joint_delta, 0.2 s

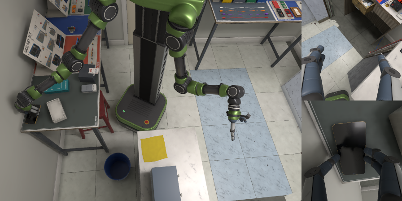R joints 23 41 42 -32 -56 -126, 670 -526 23, 0 0 -100, -41 91 0, 58, tips 0 -38 146, 12 37 147, -12 37 147. L joints 82 12 118 46 -91 89, 252 739 247, 20 61 -77, 97 -23 7, 126, tips 0 75 145, 12 -74 147, -12 -74 147. Torso joints 680. Base. Camera 856 377 1332, -44 -15 -89, -43 90 6

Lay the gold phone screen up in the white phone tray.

R500500497497503503490t500505500i500495500m500495500 L499500501499500501500 B500500500
